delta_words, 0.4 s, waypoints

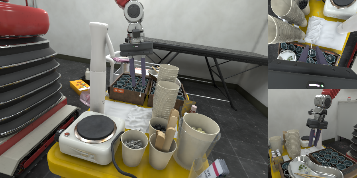R 49 230 574, 19 97 -16, -97 21 13, 30. Camera 345, 5 41 91, 99 -12 0

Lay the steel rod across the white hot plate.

R right 13 down 44 near 8
